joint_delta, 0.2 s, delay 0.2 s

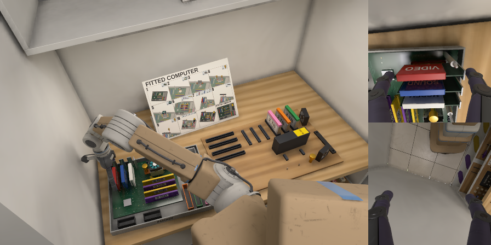R joints 152 3 -146 69 -85 72 35, 404 -242 379, 0 0 -100, 0 100 0, 126, tips 0 -74 146, 0 74 147. L joints 50 133 -127 72 -24 43 -61, -193 709 81, 0 0 -100, 32 95 0, 126, tips 0 73 147, 0 -73 147. Torso joints 479. Base. Camera -198 0 1006, 31 61 -73, 84 -53 -9

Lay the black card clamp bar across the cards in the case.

R500501500500500500500500 L438532545515494540500500t500501499i500500500
